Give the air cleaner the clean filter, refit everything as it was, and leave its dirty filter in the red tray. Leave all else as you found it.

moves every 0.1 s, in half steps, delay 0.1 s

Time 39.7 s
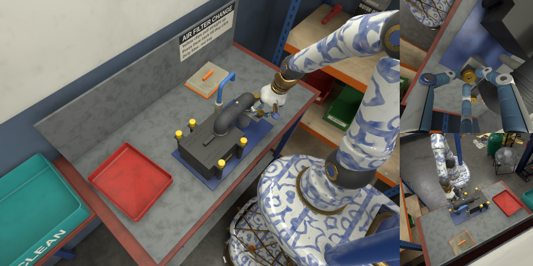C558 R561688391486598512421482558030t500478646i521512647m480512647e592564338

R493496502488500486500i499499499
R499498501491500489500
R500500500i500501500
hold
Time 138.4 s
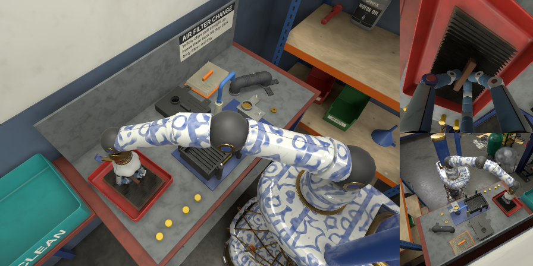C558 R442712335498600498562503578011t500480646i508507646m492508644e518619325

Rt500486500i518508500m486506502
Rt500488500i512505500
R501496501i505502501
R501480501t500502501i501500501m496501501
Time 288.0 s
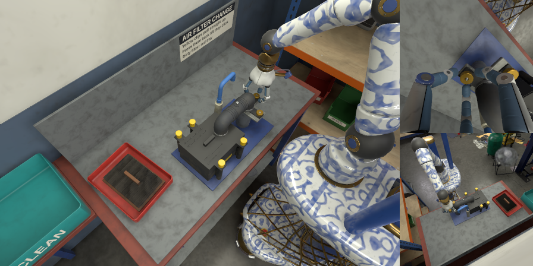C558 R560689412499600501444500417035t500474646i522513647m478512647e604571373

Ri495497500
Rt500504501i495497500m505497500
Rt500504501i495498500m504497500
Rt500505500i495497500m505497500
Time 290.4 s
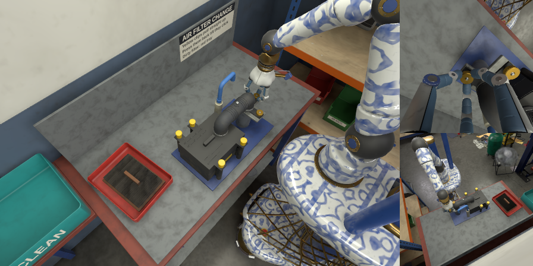C558 R560689412498600501435500424019t500483646i517507647m486510646e604570372

R501500499500530500500i481491490m517492491
R501498499500530500500
R501498499500518500500i479493490m514490492
R501500499500506500500
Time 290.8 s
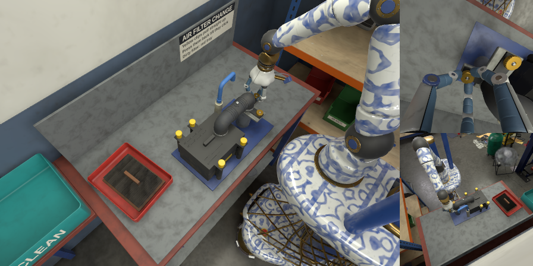C558 R560689413498600501422500438019t500483646i519506647m488512646e603570371

Ri478495490m513488492
hold
Rt500509496i484495493m509491494
Rt500503499i494499498m503497498
Rt500499500i501500500m500501500
Rt500499500i501501500m499501500
Rt500498500i502501500m499501500
Rt500498500i502501500m499501500
Rt500495500i504503500m494502500
Rt500495500i502504500m493501500
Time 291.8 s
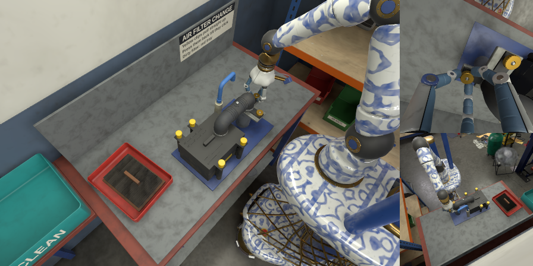C558 R560689412499600501421500438025t500480647i521507647m486514647e603570371

R500498500i501504500m494500500
Ri499503500m496499500
R500496500t500499500i500503500
R500480500500502500500t500499500m498499500
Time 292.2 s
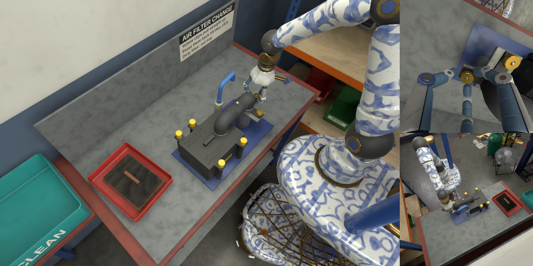C558 R560689412499600501421500438034t500475647i522511647m479514647e603570371

R500462500500506500500
R501452496500518500500
R501448493500530503500
R500450489500536503500
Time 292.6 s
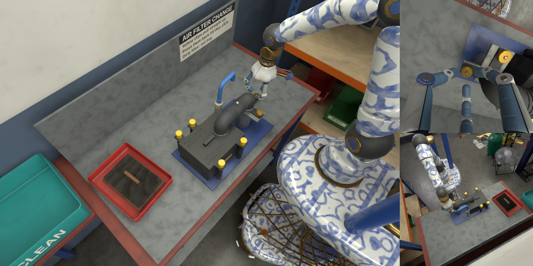C558 R560681412498600502416499446036t500474647i523513647m478513647e606567364

R501458484500536503500
R499464477499534504500
R500466467499534504500
R501474457499534501500
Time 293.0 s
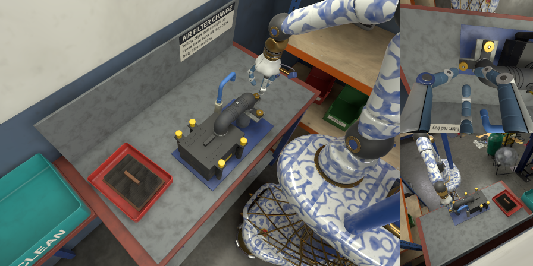C558 R560672408496600502404497471036t500474647i523513647m477513647e608563355

R502482450499536501500
R501494449499536504500
R503506453499534504500
R502518463500534503500
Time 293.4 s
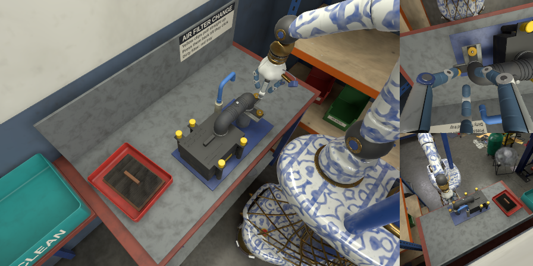C558 R560669397494600504400494498036t500474647i523513647m477513647e611561345

R499526472500534503500
R499534480499534504500
R501540487497534503500
R501540493499532501500
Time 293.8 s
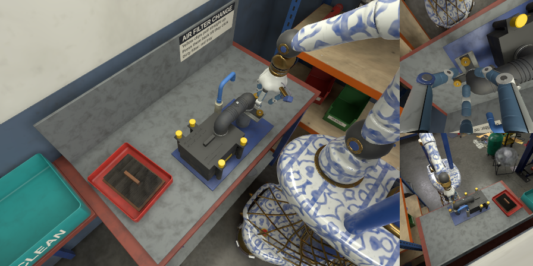C558 R561675391493600505403492524036t500474647i523513647m477513647e610561346

R500536497500526503500
R501524499501514501500
hold
R500500500500500500500
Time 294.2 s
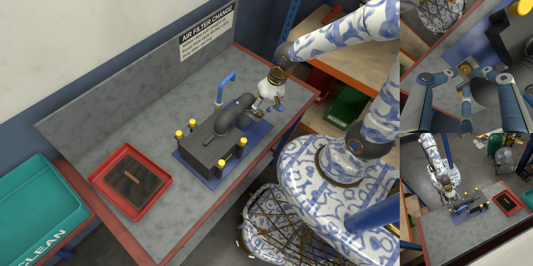C558 R561682391493600506408491539036t500474647i523513647m477513647e609562349

hold
R500500500
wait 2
R500516500
R501532501
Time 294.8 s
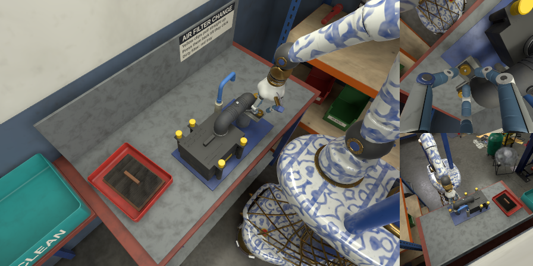C558 R561682391492600506408491538036t500474647i523513647m477513647e608562350

R500534503
R501530501
R503518500
R500506500
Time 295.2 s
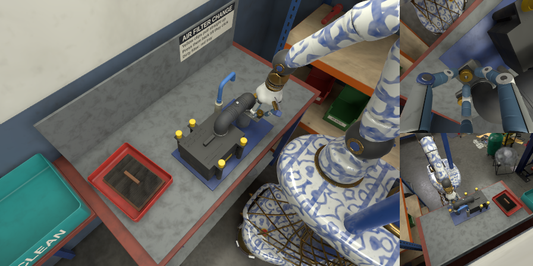C558 R561689391492600506408491538036t500474647i523513647m477513647e605564355

hold
Rt500503500i497498500m503499500
Rt500505500i495497500m505497500
Rt500505500i495497500
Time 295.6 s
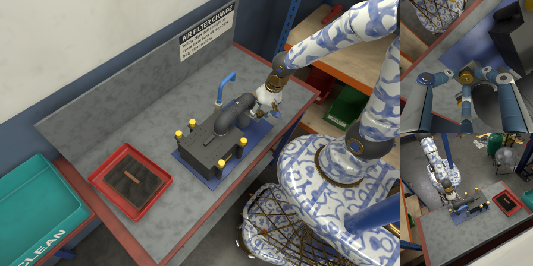C558 R561689391492600506408491538031t500477647i521512647m479512647e605564355

Rt500505500i495497500m505497500
Rt500505500i495497500m505497500
Rt500505500i495497500m505497500
Rt500502499i496498498m503498498
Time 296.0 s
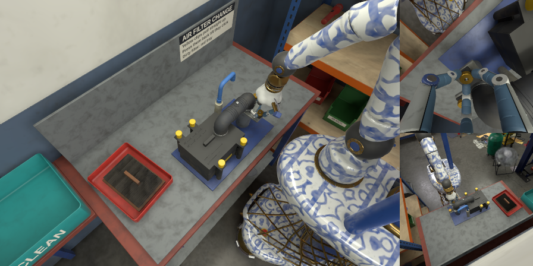C558 R561689391492600506408491538022t500481647i516510648m484509648e605564355

Rt500507496i490494494m509495494
Rt500511494i484491490m515491491
Rt500513494i483490490m517490491
Rm516491491
R501498501500490500500
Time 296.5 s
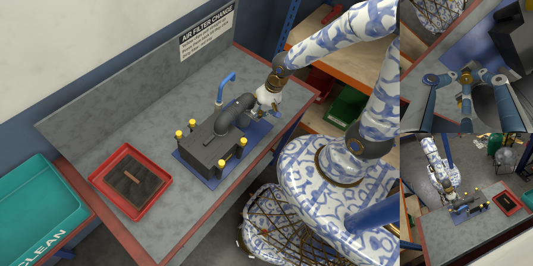C558 R561690391492600506408491538019t500482646i515509647m485509646e605564355

R501498501500482500500
R500498500500478500500
R500498500500478500500
R501498501500486500500i486488491
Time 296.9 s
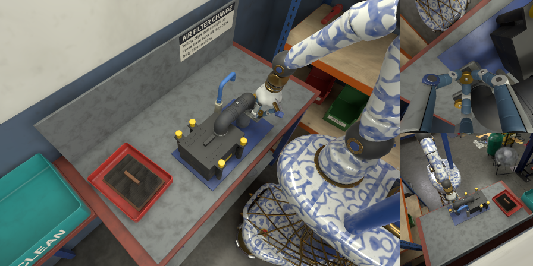C558 R561690391492600505404491526019t500482646i514511646m484508646e606564356

hold
hold
R501498501500514500500t500512494i487486491m517494491
R500498500500526500500
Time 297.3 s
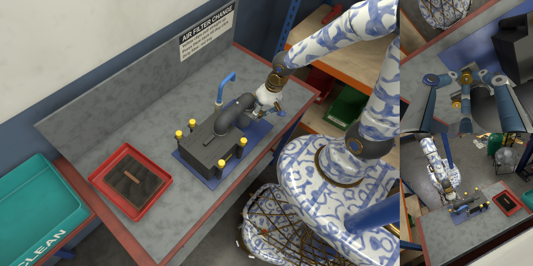C558 R561690391492600504403491524019t500482646i514511646m484508646e606564356

R500498500501530501500
R501498501501532501500
R500498500500532500500
R500498500500532500500m514490492
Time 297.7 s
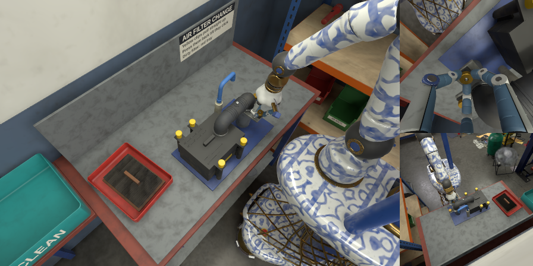C558 R561690391493600506412490546019t500482646i516508647m486510646e605564355

R501498499500532500500
R500498497500530500500i482492490m512488492
R500498497500518500500
Ri481494490m511487492
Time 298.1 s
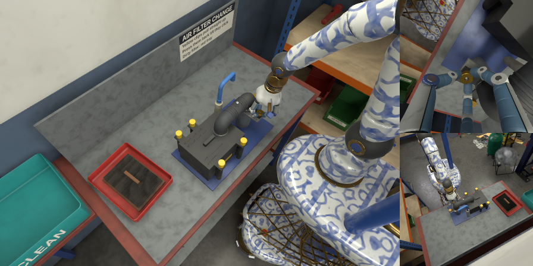C558 R561690391494600507424491564019t500482646i518505647m487511646e604564354

R499498499500502500500
Ri480495490m510486492
Rt500510496i485495494m509491495
Rt500503498i495499498m503496498
Rt500499500i501500500m500501500
Rt500499500i501501500m499500500
Rt500499500i501501500m498500500
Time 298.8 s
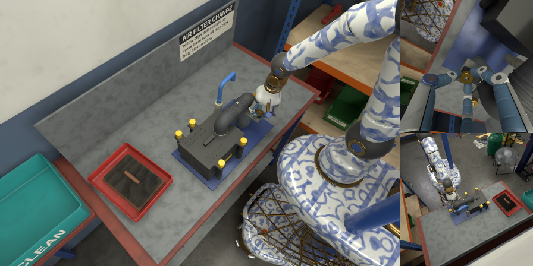C558 R561689391494600508425491565023t500480646i519506647m486512646e604564354

Rt500498500i502502500m498500500
Rt500496500i504503500m495502500
Rt500495500i503504500m494501500
Rt500497500i501504500m495500500
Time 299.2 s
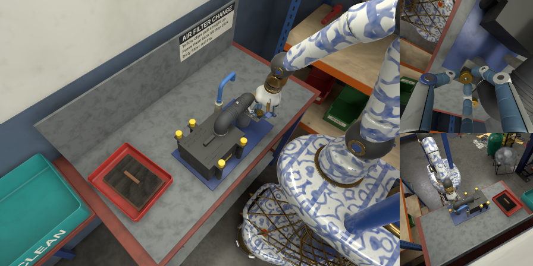C558 R561689391494600508425491565031t500476647i522509647m482514646e604564354

Ri500503500
R501496499t500498500i501503500m497500500
R501480499t500497500i502503500m497501500
R500460500m497501500
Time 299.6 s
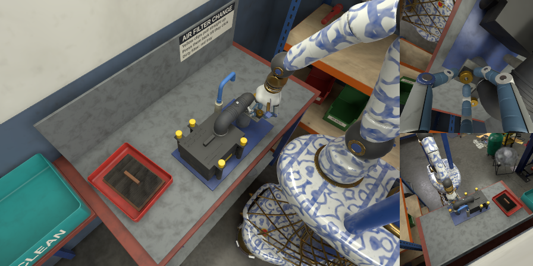C558 R561688391494600508425491565036t500473647i523512647m478513646e605563352

R496438502499500499500
R492422503497498497500
R482412511496498499500
R467410518494498497500
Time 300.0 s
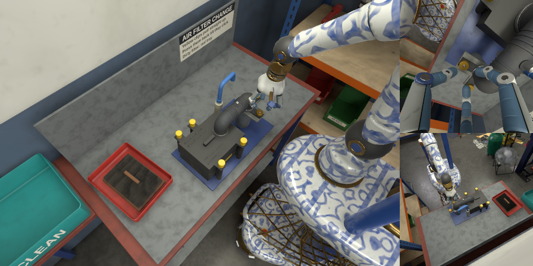C558 R559671392495600506424492565039t500472647i524514647m476514647e611561344

R449418529494498495500
R435432538496498496500
R424450544494498497500
R418462547494498497500
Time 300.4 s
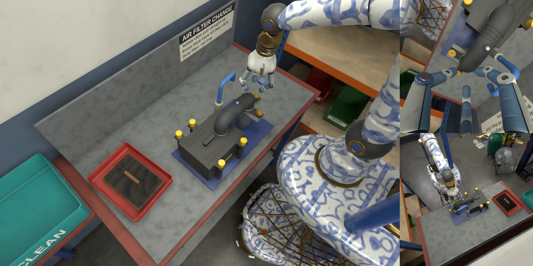C558 R546656399498600502423497564039t500472647i524514647m476514647e605563351

R415472550497498497500e449528573
R420478545499498499500
R440484535499498499500
R457490523
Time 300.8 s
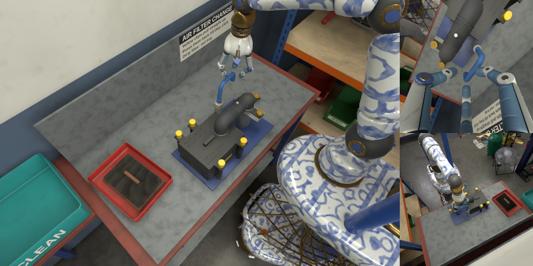C558 R529651408500600499422501562039t500472647i524514647m476514647e595569364

R478494512
R492498506
R499500501
hold
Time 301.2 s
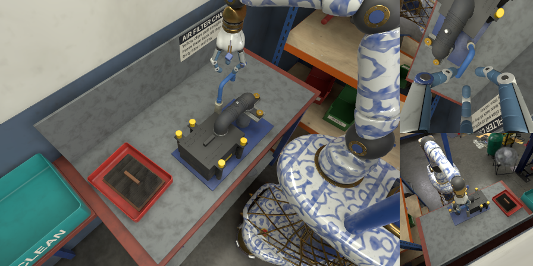C558 R526650410500600499422500562039t500472647i524514647m476514647e593571366

hold
hold
R497514500500502500500
R496530502
R496540502
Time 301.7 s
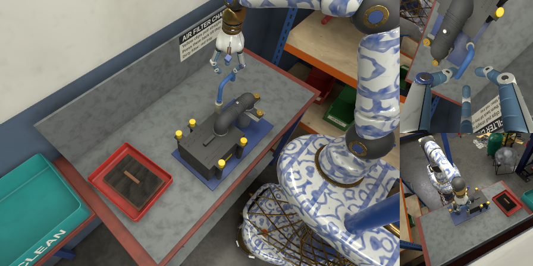C558 R526653410500600499422500563039t500472647i524514647m476514647e592571367

R499540501
R500536500
R501530499
R500518500
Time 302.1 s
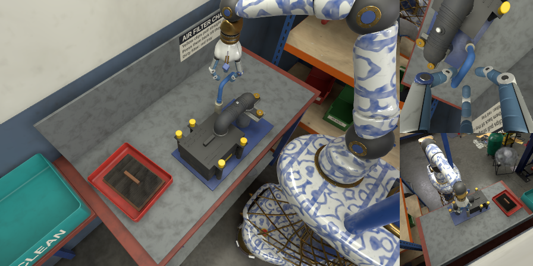C558 R525661410500600499422500563039t500472647i524514647m476514647e590573369

hold
R500500500
Rt500503500i497498500m502499500
Rt500505500i495497500m504497500
Rt500505500
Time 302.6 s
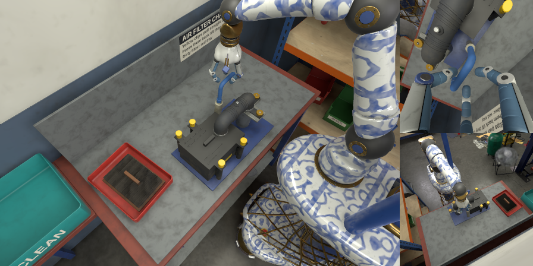C558 R525662410500600499422500563035t500474647i522513647m477513647e590573369

Rt500505500i495497500m504497500
Rt500499500i495497500m504498500
Ri495497500m504498500
Rt500498500i495497500m504498500
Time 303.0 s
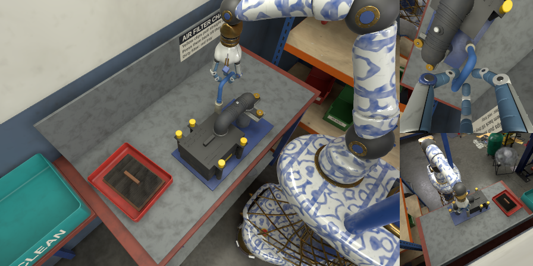C558 R525662410500600499422500563026t500476647i516509647m482510647e590573369

Ri495497500m504498500
Ri495497500m504498500
Ri495497500m504498500
Ri498499499m504497500
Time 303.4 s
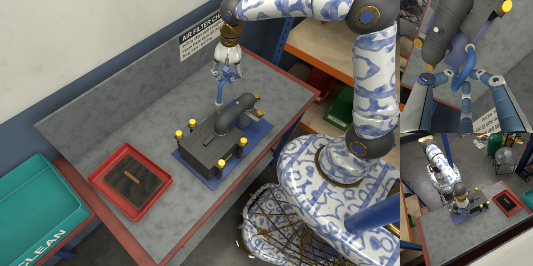C558 R525662410500600499422500563020t500475647i511507648m486508647e590573369

Rm505497500
Rm505497500
Rm505497500
Rm505497500
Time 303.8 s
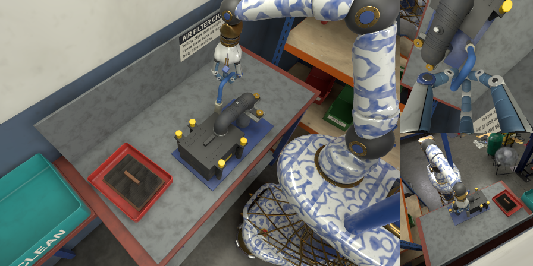C558 R525662410500600499422500563016t500475647i510506646m491505647e590573369

Rm506497499
Rt500515494i484491490m517490488
Rt500528485i470482474m530482471
Rt500537477i463478460m537478456
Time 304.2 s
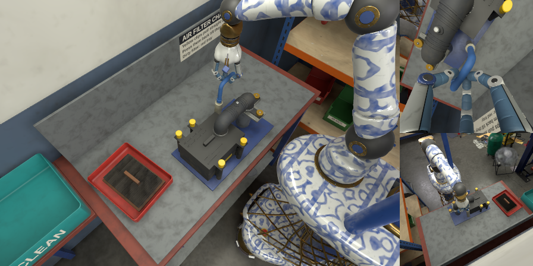C558 R525662410500600499422500563008t500477646i507504644m496504646e590573369

Rt500535477i465480462m535478458
Ri465480463m535478459
Rt500534478
hold
R500496500
R500488500
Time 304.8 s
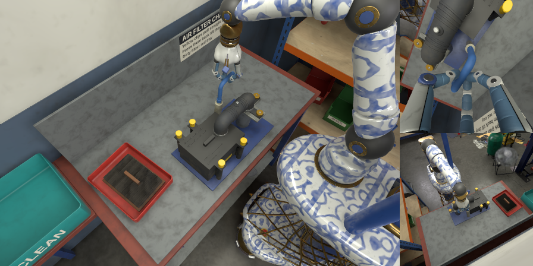C558 R525662410500600499422500563006t500479645i506504644m497504645e590573369

R500478500
R501470501
R504472501500504500500
R506486497500516500500
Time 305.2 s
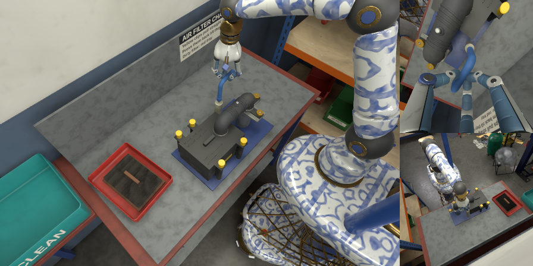C558 R525658410500600499423500563006t500479645i506504644m497504645e591572368

R508496494501530499500
R510498493501536499500
R511500491500536500500
R511500491500536500500
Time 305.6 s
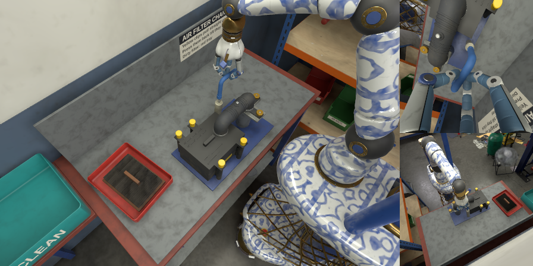C558 R527657409500600500438500579006t500479645i506504644m497504645e592570365

R510500493500536500500
R508500491500538500500
R507498490500536500500
R508500488499536499500
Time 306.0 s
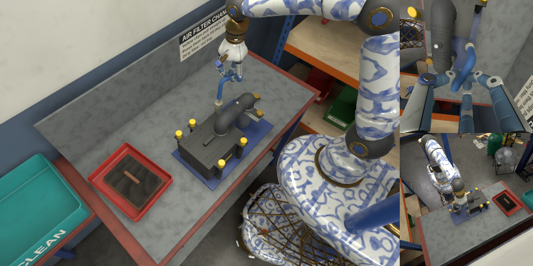C558 R529657407500600500463500593006t500479645i506504644m497504645e593569362

R505500488499536499500
R505500488500536500500
R505498488500536500500
R504498487500536500500
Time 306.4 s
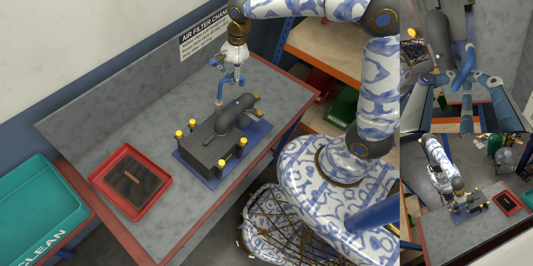C558 R531657404500600499490501599006t500479645i506504644m497504645e593568360

R502500489500536500500
R502500489500536500500
R501500487500536500500
R499500486500536500500
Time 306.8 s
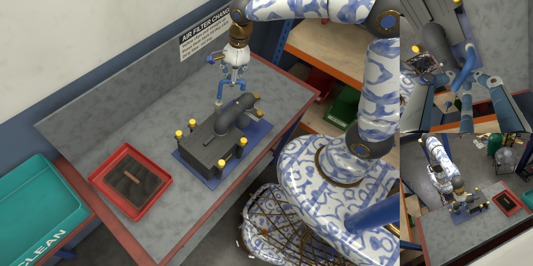C558 R531657401500600499518501598006t500479645i506504644m497504645e594567358

R498500487500538500500
R498500487500536500500
R498500487500536500500
R498498487500536500500
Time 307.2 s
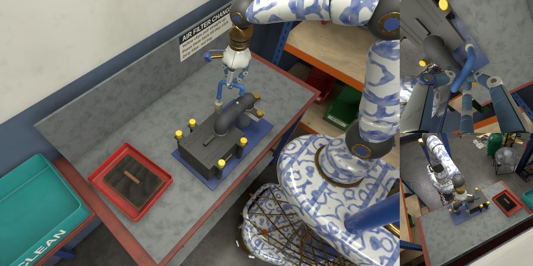C558 R531657399499600499544501590006t500479645i506504644m497504645e594567356

R497498489500536500500
R495500490501536499500
R495500490501534499500
R497500494500520500500
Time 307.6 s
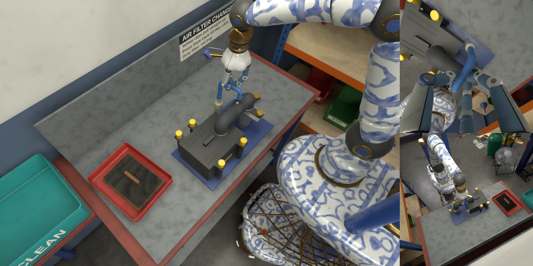C558 R530657396500600499568501574006t500479645i506504644m497504645e594566354

hold
R500498500
R499498499500500500500
hold
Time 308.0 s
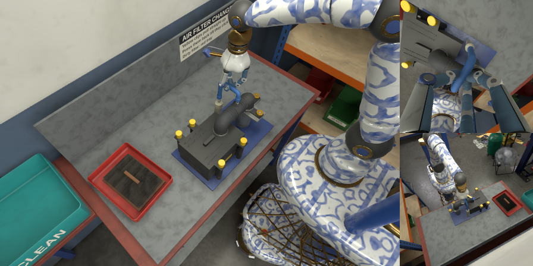C558 R530657396500600499572501570006t500479645i506504644m497504645e593566354

R500500500
hold
hold
R501506501
R501512501497500500500
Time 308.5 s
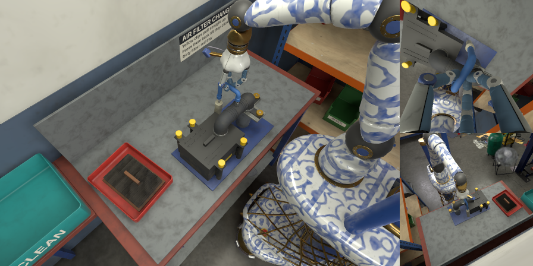C558 R530658396500600499572501570006t500479645i506504644m497504645e593567354

R501514501
R500514500
R501514499
R501514499
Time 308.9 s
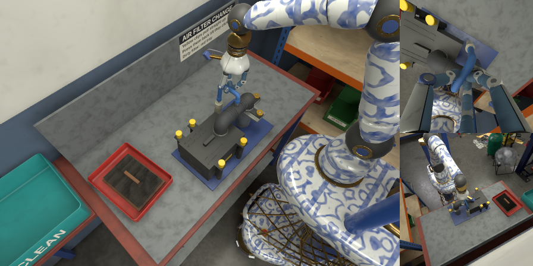C558 R530661396500600498572502570006t500479645i506504644m497504645e592567355

R500510500
hold
hold
hold
R499508501
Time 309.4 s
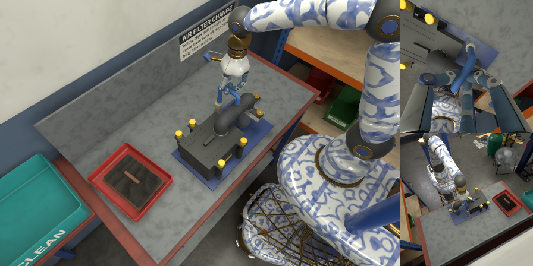C558 R530662395499600498572502570006t500479645i506504644m497504645e592567355

R499514501
R499518501
R499516501
R499512501
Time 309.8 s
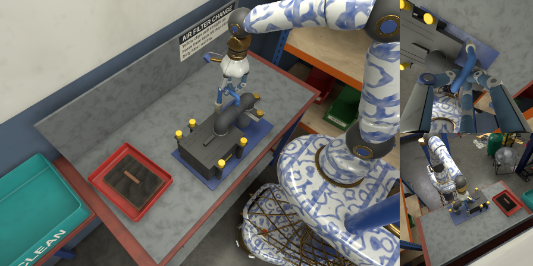C558 R530663395499600498572502570006t500479645i506504643m497504645e592567356

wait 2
R499506501
R499502501t500526485i472483474m529482471
Rt500509496i489493493m512493492
Rt500499500i500500501m500500501
Rt500499500i501500500m499500500
Rt500499500i501501500m499501500
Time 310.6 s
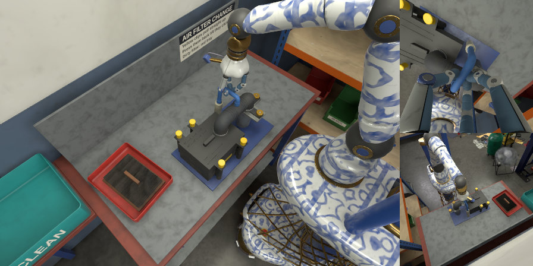C558 R530663396499600498572502570010t500476646i507505645m495505646e592567356

Rt500499500i501500499m499501499
Rt500495500i506503500m495503499
Rt500491500i512506501m488506500
Rt500493501i513507502m485507501
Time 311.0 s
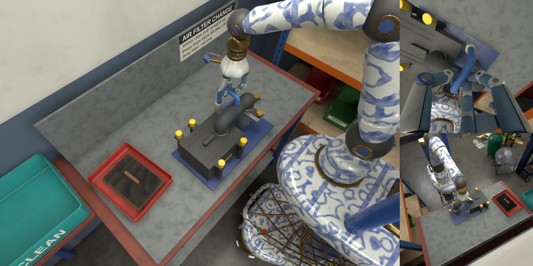C558 R530664396500600498572502570017t500473646i510507644m492507646e592568356

Rt500497501
R500496500t500498501i508504502m490504501
R500478500t500493500i510505501m489505500
R501458499t500487500i513507500m487507500
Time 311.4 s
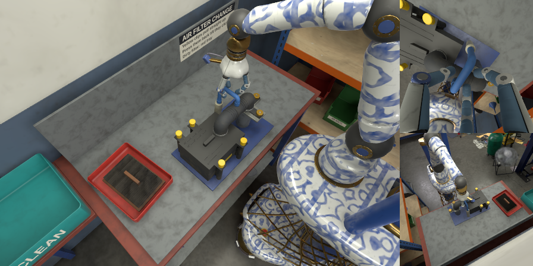C558 R530663396500600498572502570041t500467647i523513646m477513647e592567356

R503434497t500484500i515509500m485509500
R505418494t500482500i516510500m484510500
R514408485t500487500i514508500m486508500
R522412479t500494500i509505500
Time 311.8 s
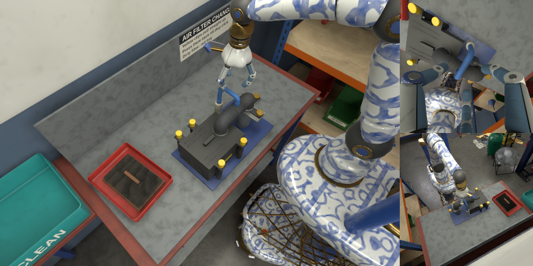C558 R531648395499600498572502570079t500448647i539523647m461523647e598565351

R522430479t500500499
R518454484t500503500
R510476490t500502500
hold
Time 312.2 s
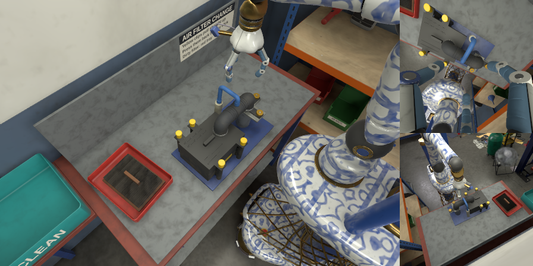C558 R535634391499600499572502570090t500446646i546526647m454527647e603563347

hold
hold
hold
hold
